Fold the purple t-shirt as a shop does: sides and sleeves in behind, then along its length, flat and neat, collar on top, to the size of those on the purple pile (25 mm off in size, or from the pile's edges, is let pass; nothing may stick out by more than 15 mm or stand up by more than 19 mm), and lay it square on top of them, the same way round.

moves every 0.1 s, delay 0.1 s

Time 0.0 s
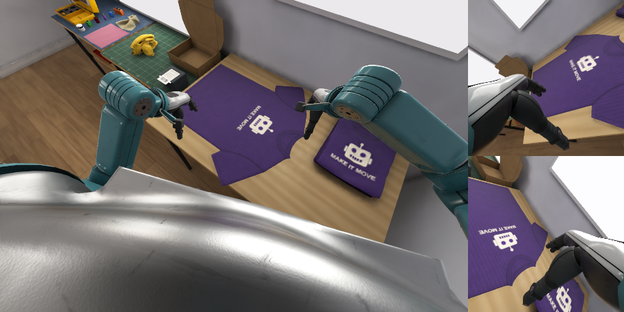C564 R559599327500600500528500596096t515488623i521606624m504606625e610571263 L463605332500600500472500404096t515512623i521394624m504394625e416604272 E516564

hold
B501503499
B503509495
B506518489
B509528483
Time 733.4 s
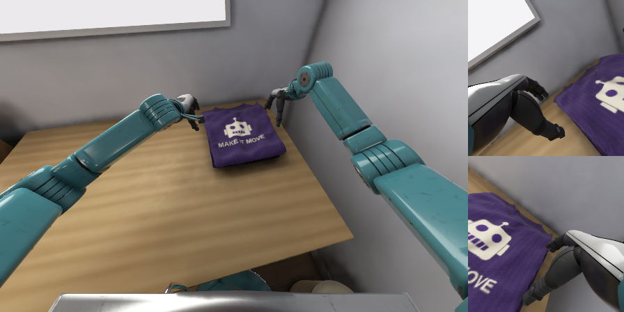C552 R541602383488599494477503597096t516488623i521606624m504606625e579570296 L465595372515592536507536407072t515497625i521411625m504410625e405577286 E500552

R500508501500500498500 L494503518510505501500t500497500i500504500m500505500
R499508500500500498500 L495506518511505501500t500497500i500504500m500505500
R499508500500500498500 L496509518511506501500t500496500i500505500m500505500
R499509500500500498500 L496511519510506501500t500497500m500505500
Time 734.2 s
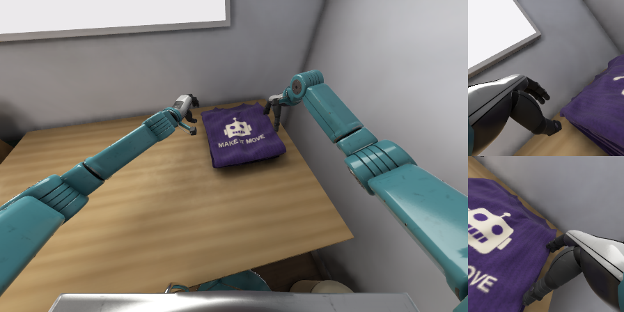C552 R541609383493600493477505597096t516488623i521606624m504606625e577571297 L461602389520578559493561421049t515486625i521422626m504421625e405581283 E500552

R499506499500500499500 L497514513507504499500t501487498i500510499m500505499
R499505500 L498511510505503499500t500499500i500501500m500501500
R499504500 L499508507504501500500i500498500
L499505504503501500500
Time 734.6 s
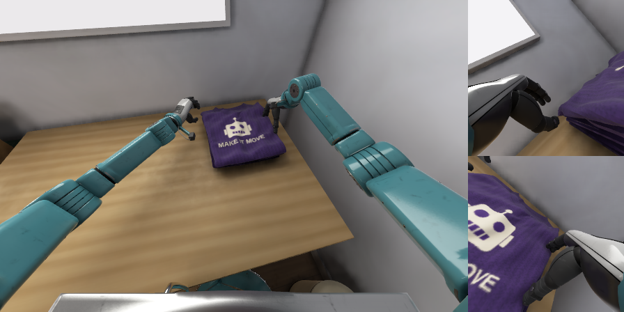C552 R540612383494600493477505597096t516488623i521606624m504606625e576572296 L461608394524572565489568428039t516479624i521427625m504424625e410585283 E500552

L500503502
hold
hold
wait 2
R500497500
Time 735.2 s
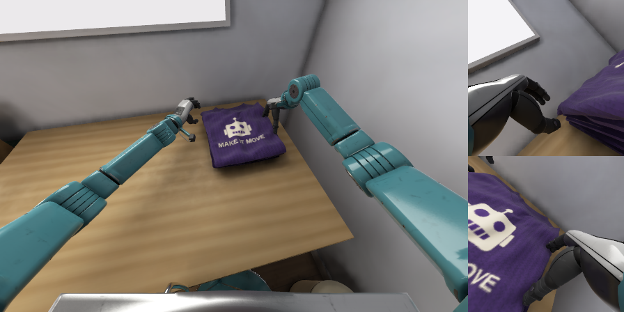C552 R540612383494600493477505597096t516488623i521606624m504606625e576572296 L460609395525571566488570429045t515483625i521424625m504423625e412587282 E500552

R501493500500500501500
R501486500499500502500
R502481500499500504500
R504478500500500505500
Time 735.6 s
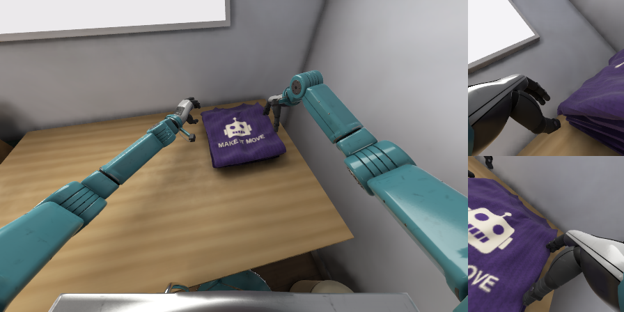C552 R541608383492599493477505597096t516488623i521606624m504606625e576571297 L460609395525571566488570429045t515483625i521424625m504423625e412587282 E500552

R507479499501500506500
R511480497503500507500
R514482495504500507500
R517483494505500509500e525505489
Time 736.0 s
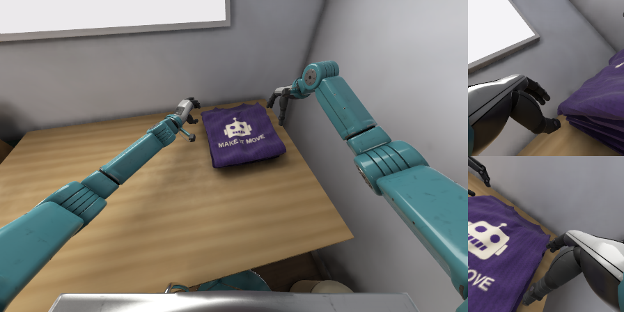C552 R544599382483598496477500597096t516488623i521606624m504606625e581570296 L460609395525571566488570429045t515483625i521424625m504423625e412587282 E500552

R518485493505500509500
R516488495505500507500
R510493496503500505500
R505497498502500503500
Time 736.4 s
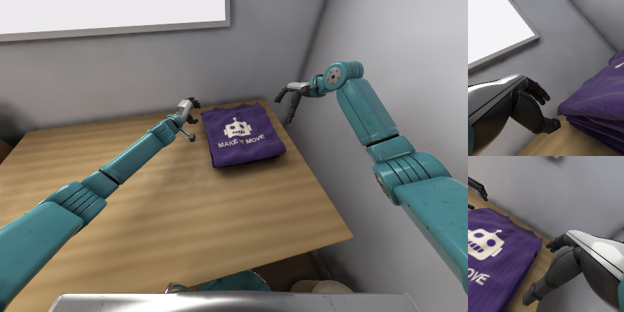C552 R550593380473596503478491597096t516488623i521606624m504606625e590572291 L460609395525571566488570429045t515483625i521424625m504423625e412587282 E500552

hold
hold
hold
L500500501
L500500502
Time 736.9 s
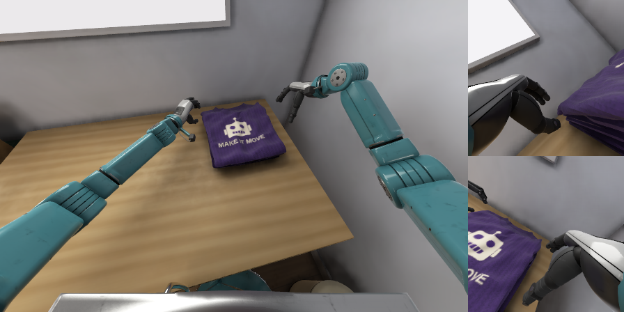C552 R551593380471596504478489597096t516488623i521606624m504606625e592573290 L460609395525571566488570429045t515483625i521424625m504423625e412587282 E500552

L501501504
L501502506
L502502508
L503502509
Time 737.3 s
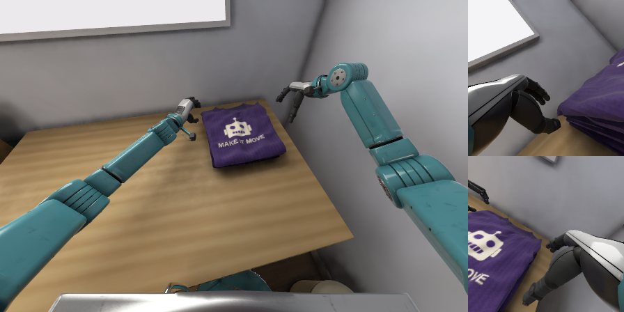C552 R551593380471596504478489597096t516488623i521606624m504606625e592573290 L461609397525571566489570429045t515483625i521424625m504423625e414587283 E500552

L503502508
L505501508
L506501508
L507501507
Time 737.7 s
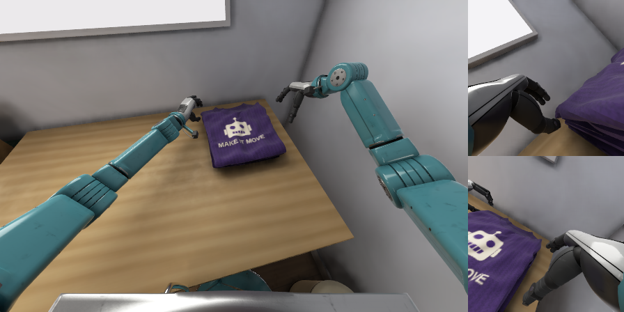C552 R551593380471596504478489597096t516488623i521606624m504606625e592573290 L463610401525571566488570429045t515483625i521424625m504423625e418586286 E500552

L507500506
L509500506
L509500506
L509500505
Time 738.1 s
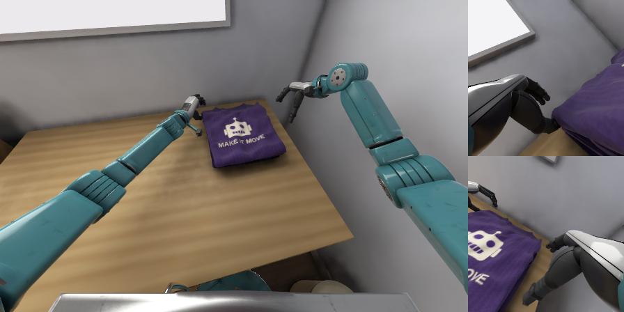C552 R551593380471596504478489597096t516488623i521606624m504606625e592573290 L466610404525571566488570429045t515483624i521424625m504423625e423585289 E500552

L509500505
L509499505
L508499504
L506499502
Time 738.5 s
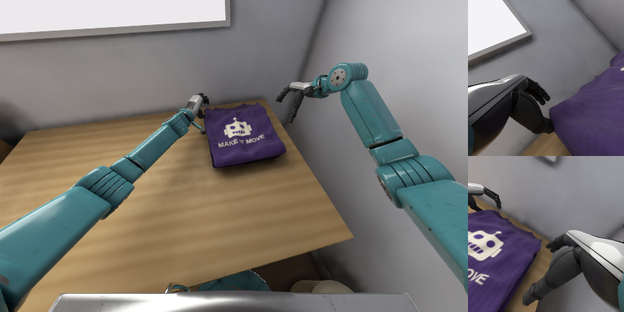C552 R551593380471596504478489597096t516488623i521606624m504606625e592573290 L470610406525571566488570429045t515483624i521424625m504423625e427584290 E500552

L504499501
L503500501
hold
hold
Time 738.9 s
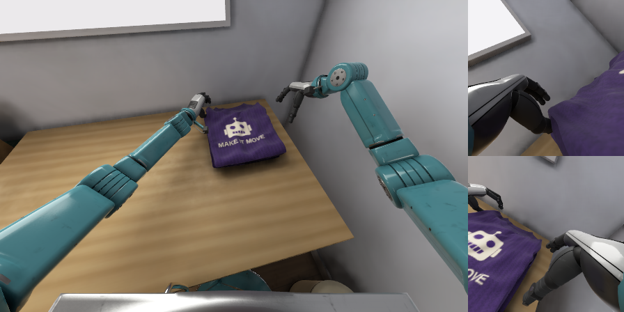C552 R551593380471596504478489597096t516488623i521606624m504606625e592573290 L471610406525571566488570429045t515483625i521424625m504423625e430583291 E500552

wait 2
L499500500
L497500499
L494500497
L492501495
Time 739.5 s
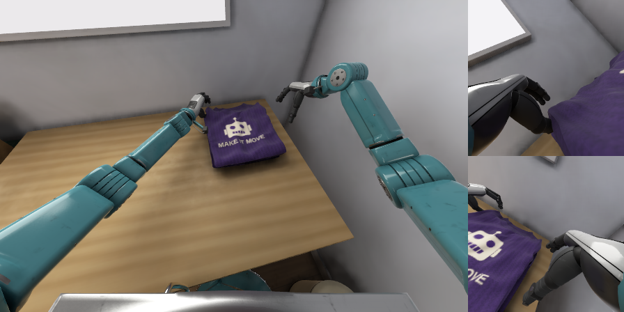C552 R551593380471596504478489597096t516488623i521606624m504606625e592573290 L470609406525571566488570429045t515483625i521424625m504423625e429584291 E500552

L491501495
L490500494
L490499494
L490500493
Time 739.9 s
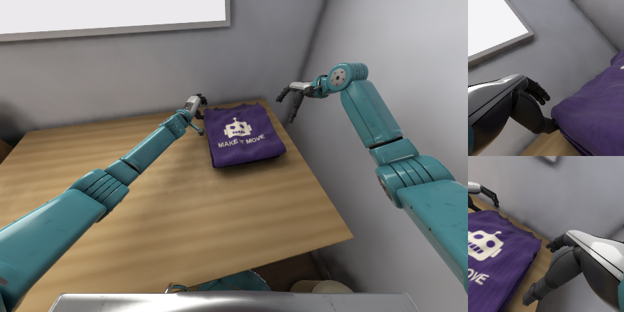C552 R551593380471596504478489597096t516488623i521606624m504606625e592573290 L466610403525571566488570429045t515483625i521424625m504423625e424585289 E500552

L490500492
L491500492
L491499492
L492499491
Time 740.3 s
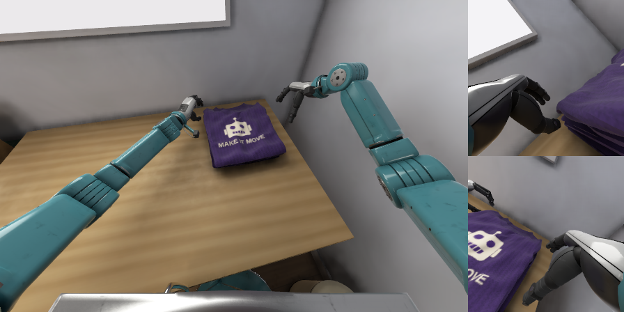C552 R551593380471596504478489597096t516488623i521606624m504606625e592573290 L463609400525571566488570429045t515483625i521424625m504423625e419586286 E500552

L493498491
L494498492
L496498494
L497499497
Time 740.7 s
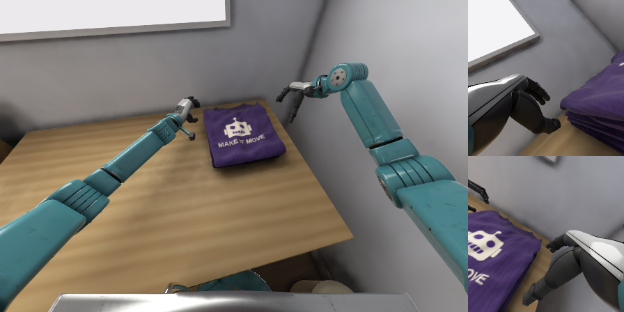C552 R551593380471596504478489597096t516488623i521606624m504606625e592573290 L460609397525571566488570429045t515483625i521424625m504423625e414587283 E500552

hold
hold
hold
R500500499 L500498498499499500500t500501500i500499500m500499500e495496501
R500499498 L500496496498499500500t500502500i500497500m500497500
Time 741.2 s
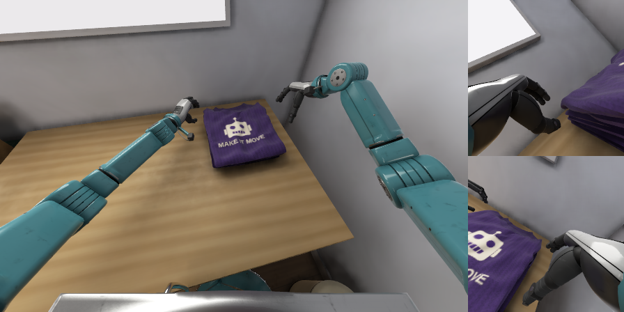C552 R551593380471596504478489597096t516488623i521606624m504606625e592573290 L459609396525571566488570429045t515483625i521424625m504423625e413587283 E500552

R500499496 L499492493497498500500t500503500i500496500m500496500
R500499494 L499489490495497500500t500502500i500498500m500498500
R500499491 L499485486493496501500t500506500i500495500m500495500
R501498488500500499500 L500482482491496501500t500502500i500498500m500498500
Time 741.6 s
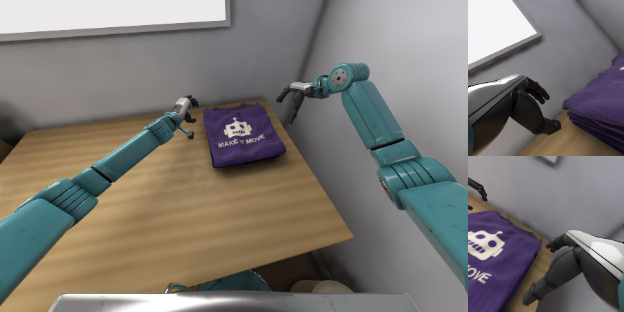C552 R551592378471596504478489597096t516488623i521606624m504606625e593574289 L459606393523574563491566426050t515486625i521420625m504420625e408584283 E500552

R501498485 L502481477490495500500t500507500i500493500m500493500
R500498484 L503483474489495500500t500502500i500498500m500498500
R500499483500500499500 L505487472489495500500t500507500i500493500m500493500e489488500
R500500482 L507491471489495500500t500503500i500498500m500498500e492491500
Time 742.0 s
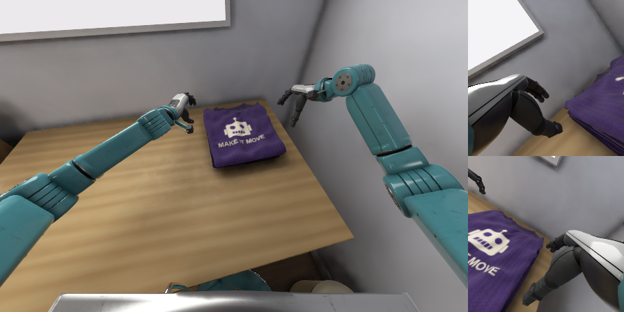C552 R551592372472596505478489597096t516488623i521606624m504606625e596576285 L459598384518582554496556417061t515491625i521415626m504415625e401578283 E500552

R501501482 L509494470490495499500t500507500i500493500m500493500e496496500
R501500482499500499500 L510496469490495499500t500503500i500498500m500498500e499499500
R501500481 L511497468490495499500t500508500i500493500m500493500e501500501
R500501480500500499500 L513497467490495499500t500504500i500497500m500497500e503500502
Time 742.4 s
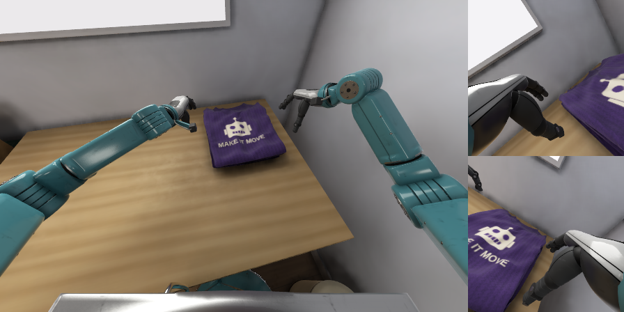C552 R551592365473596505478489597096t516488623i521606624m504606625e600578281 L462596371515589543503543410073t515497625i521409626m504409625e399576282 E500552

R500501481 L515497466491495498500t500508500i500492500m500492500
R500501481500500499500 L517497466491495498500t500503500i500496500m500496500
R500502480 L518498465491495498500t501507499i500493499m500492500
R500502479500500499500 L519498464492496498500t501503500i500497500m500496500
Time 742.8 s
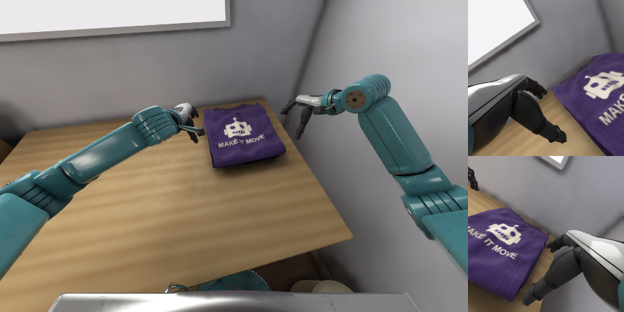C552 R551592357475597505478489597096t516488623i521606624m504606625e604580276 L468595356515594532511530405088t515505625i521402626m504402625e401577283 E500552

R501502479 L521499462492496498500t500506499i500495499m500494500e515505507
R500502479500499499500 L522499462492496498500t500502500i500499500m500498500
R500503481 L522499465493496498500t500503499i500498499m500496500
R500503483500500499500 L521499468494497498500
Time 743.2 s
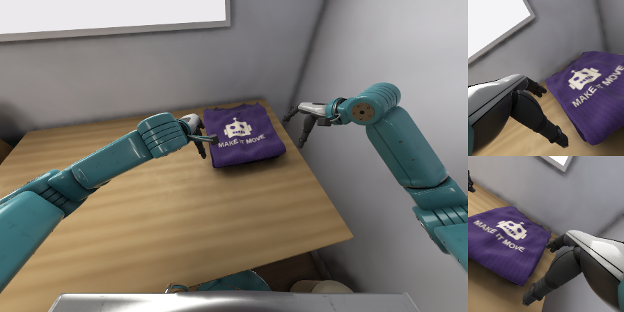C552 R551593348476597506478489597096t516488623i521606624m504606625e608582270 L476594339516596522517519403096t515510624i521398625m504396626e407579285 E500552

R500502486 L518499473495498498500i500496499
R500501489 L515500479496498499500
R500502492 L510501486t500501500
R500501495 L506500491499499500500
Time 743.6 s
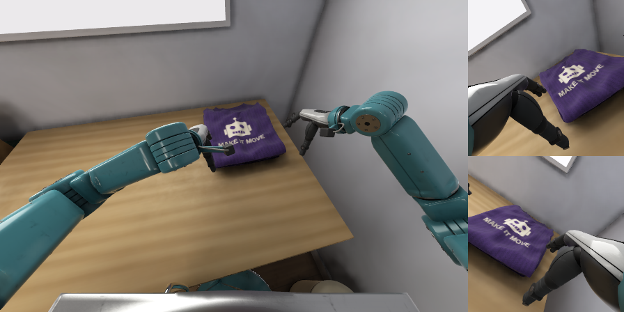C552 R551594342477597506478489597096t516488623i521606624m504606625e611582266 L484594327518597516521512403096t515512623i521396625m504394626e415583287 E500552

L503500496
hold
hold
hold
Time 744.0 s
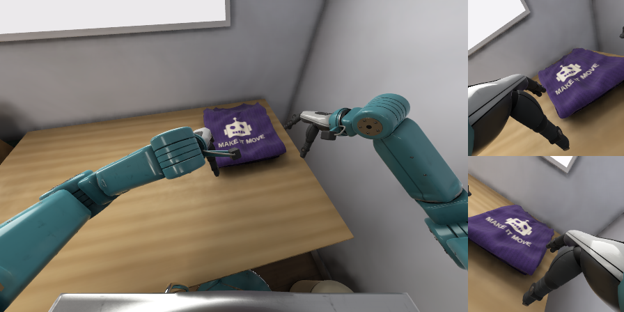C552 R551594340477597506478489597096t516488623i521606624m504606625e612583265 L485594325518597515522511403096t515512623i521395624m504394626e417584288 E500552

R500500500500500499500
R500496500e500496500 L500496500e501500497
R500490500e499490499 L500489500e505500492
R500483499e498484497 L500483499e508496487
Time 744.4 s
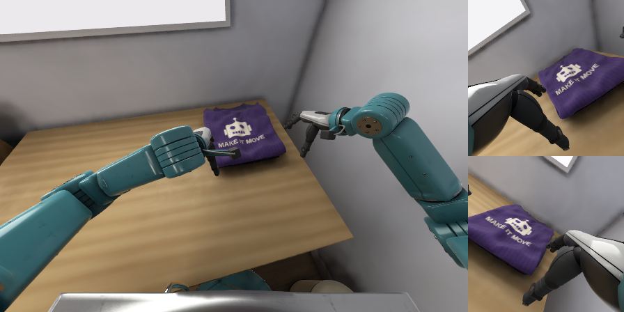C552 R551594341478597506478489597096t516488623i521606624m504606625e611583266 L485594325518597515522511403096t515512623i521395624m504394626e418584288 E500552

R500477499e497479497 L500478499e509492486
R500473499e497476498 L500473499e510488487
R500472500e497475498 L500473500501500500500e510485489
R500474500e498476498 L500475500e507484490
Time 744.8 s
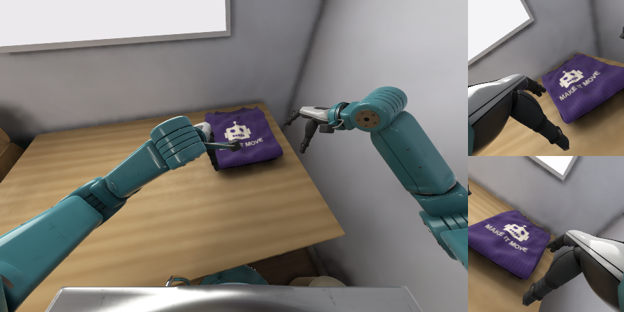C552 R551592344478597506478489597096t516488623i521606624m504606625e610583269 L485592329518597515522511403096t515512623i521395624m504394626e422590287 E500552

R500479500e498478497 L500479500e505484490
R500480500e498479496 L500480500e505484490
R500480500e497479496 L500479500e505483491
R500479500e498478497 L500479500e506483491
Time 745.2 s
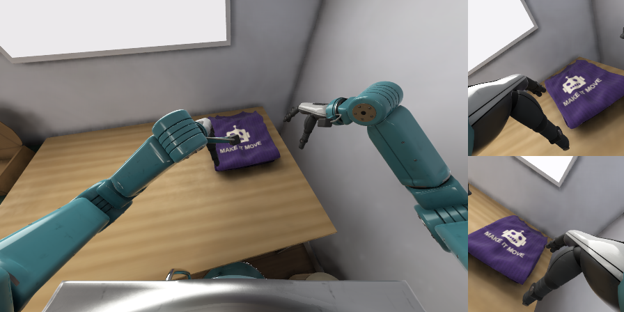C552 R551592348478597506478489597096t516488623i521606624m504606625e609583272 L485592333518597516522512403096t515512623i521395624m504394626e424592286 E500552

R500480500e498479497 L500479500e506483491
R500480501e497479497 L500480500e506483491
R500479501e497479497 L500479500e506483491
R500479500e498478497 L500479500e507483491
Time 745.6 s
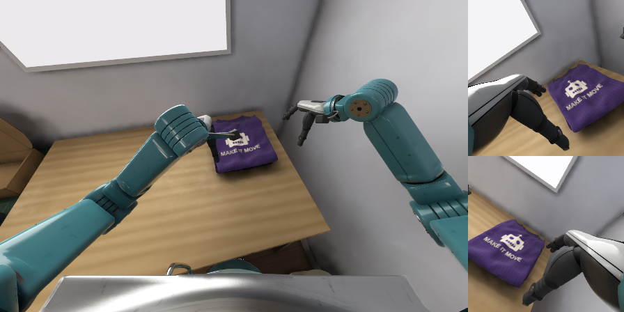C552 R552592351478597505478489597096t516488623i521606624m504606625e608583274 L485592336518597516522511403096t515512623i521395624m504394626e427594286 E500552

R500480500e498479497 L500480501e508484491
R500481500e497480497 L500481500499500500500e509485490
R500484501e497481496 L500484500e509486488
R500489501e498485496 L500490500e508491487
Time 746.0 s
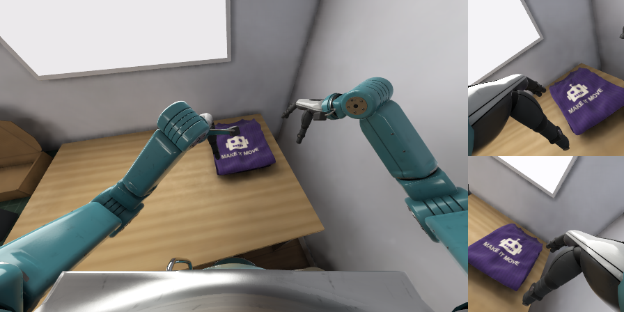C552 R551593354478597505478489597096t516488623i521606624m504606625e607583276 L485593339518597515522511403096t515512623i521395624m504394626e430596285 E500552

R500496500 Le508499490
L500500501
hold
hold
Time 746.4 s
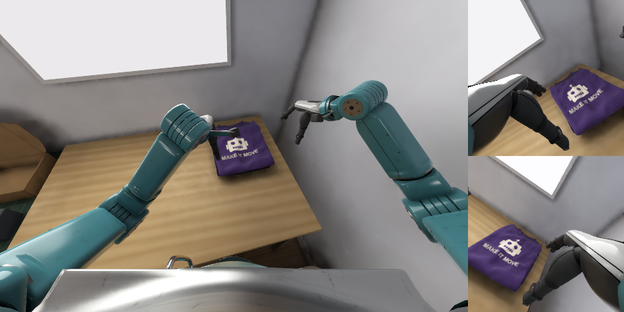C552 R552595355478597505478490597096t516488623i521606624m504606625e606582276 L485595340518597515522510403096t515512623i521395624m504394626e433598281 E500552

hold
hold
hold
hold
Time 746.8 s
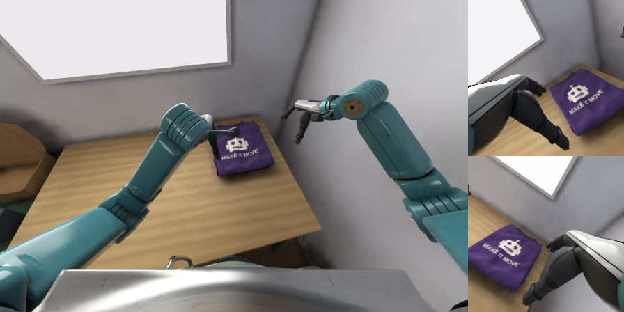C552 R552595355478597506478489597096t516488623i521606624m504606625e606582276 L485595340518597515522511403096t515512623i521395624m504394626e433598282 E500552

hold
hold
hold
hold
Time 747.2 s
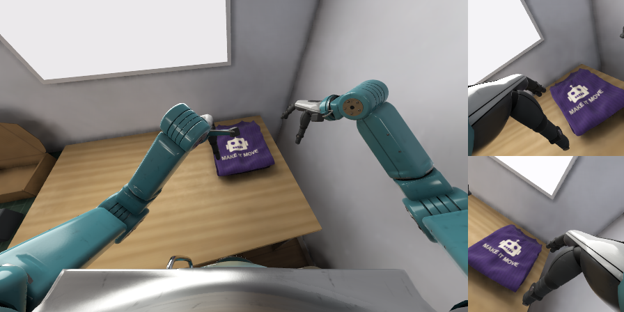C552 R552595355478597506478489597096t516488623i521606624m504606625e606582276 L485595340518597515522511403096t515512623i521395624m504394626e433598282 E500552

hold
hold
hold
hold
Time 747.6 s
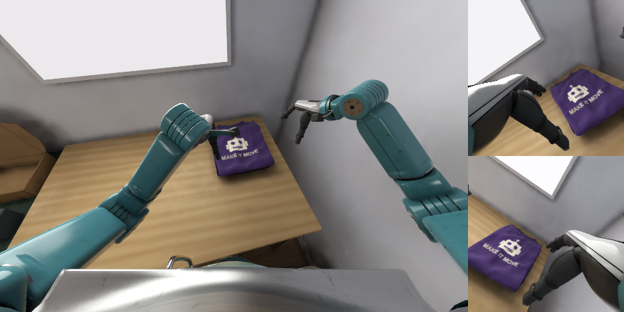C552 R552595355478597506478489597096t516488623i521606624m504606625e606582276 L485595340518597515522511403096t515512623i521395624m504394626e433598282 E500552

done
